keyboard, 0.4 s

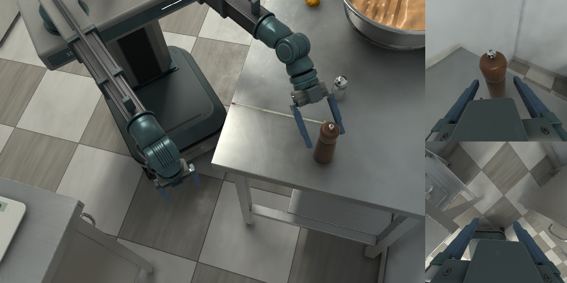R -221 1088 383, 0 100 0, -91 0 -41, 80. L 165 992 476, 31 60 -74, -92 0 -38, 80. Camera 1093, -11 90 43, 99 12 0

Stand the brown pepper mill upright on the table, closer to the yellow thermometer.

L> a47 w61
